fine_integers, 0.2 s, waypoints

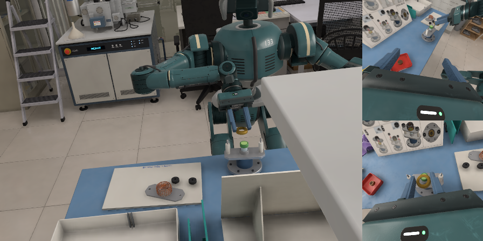R 510 -131 139, 80 5 -59, 6 -100 0, 37. L 463 206 205, 32 -83 -46, -94 -34 -4, 110. Camera 1476 -317 719, -88 0 -48, 6 99 -10
51007,-13070,13928,-27789,-811,-14022,3666,46342,20625,20496,18605,-13324,11586,11000

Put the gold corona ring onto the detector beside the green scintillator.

52525,-12962,13177,-27787,-804,-14030,3314,46320,20608,20517,18604,-13324,11587,11000
